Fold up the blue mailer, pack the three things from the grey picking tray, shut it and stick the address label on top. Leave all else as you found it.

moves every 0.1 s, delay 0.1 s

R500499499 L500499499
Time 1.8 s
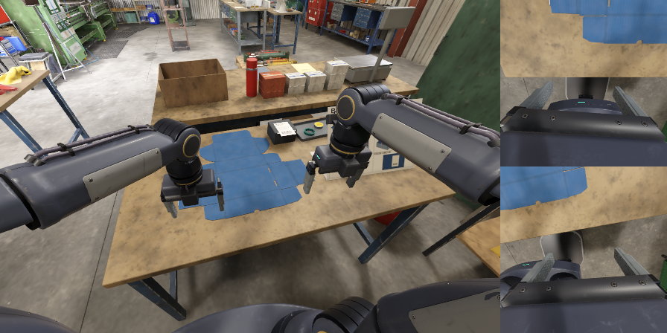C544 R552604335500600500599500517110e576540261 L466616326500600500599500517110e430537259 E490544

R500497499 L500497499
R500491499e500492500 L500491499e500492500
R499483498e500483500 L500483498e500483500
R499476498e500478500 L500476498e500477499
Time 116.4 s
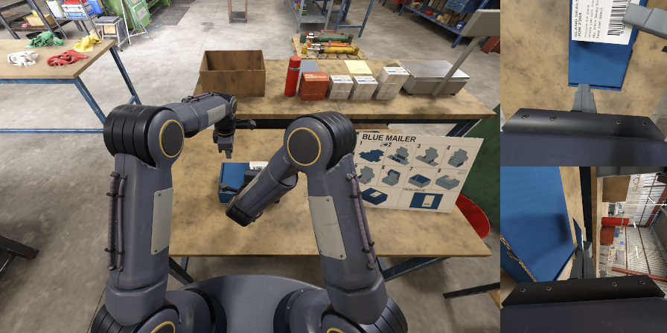C551 R507652367528533590500406534000e526561312 L482646382500600503498503400000e460556311 E500550

R490529491 L540514503
R497526494 L547518503
R499520495 L544519503
R500510496 L535519501
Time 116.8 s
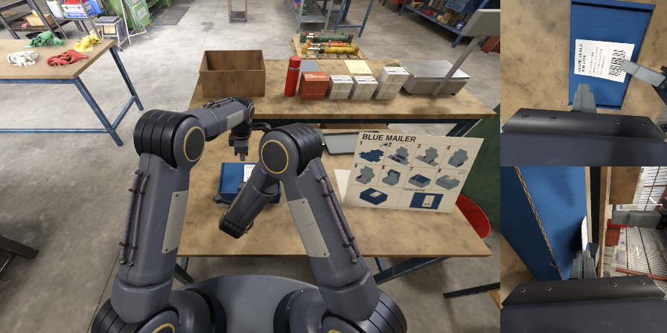C551 R505661365528533590500406534000e518570315 L497652384500600503498503400000e469563315 E500550

L529519499
L517513499
hold
hold
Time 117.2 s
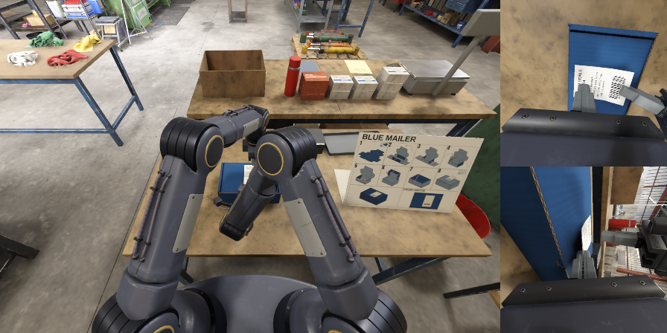C551 R505662365527533590500406534000e517571315 L505658384500600503498503400000e474567317 E500550

hold
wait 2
L500498499
hold
hold
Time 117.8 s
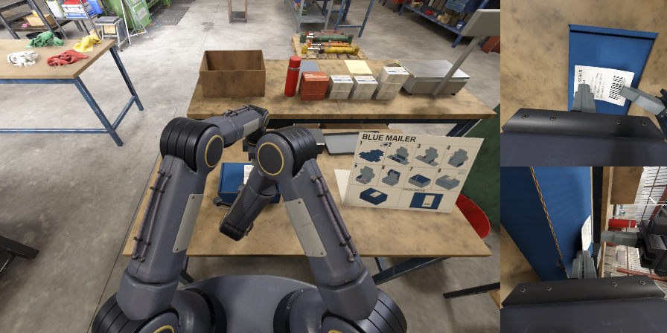C551 R505662365527533590500406534000e517570315 L505658384500600503498503400000e474567317 E500550

hold
L500512499
L500524499
R500500499 L500525499
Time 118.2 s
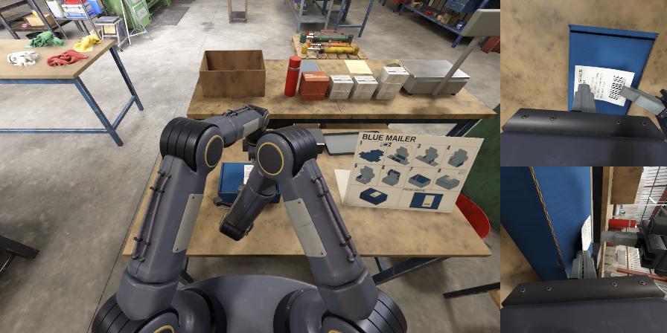C551 R505662365527533590500406534000e517571315 L505661384500600503498503400000e475569318 E500550

R500500499500501500514 L500516499
L500507499
L500505498
hold
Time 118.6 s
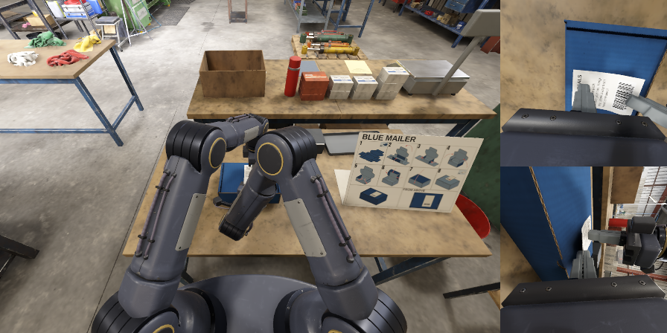C551 R505663365528533590501406534007e517571315 L505666384500600503498503400000e475571319 E500550

hold
hold
L500504498500500500500
R500497497
R499495493 L500502498500500500510
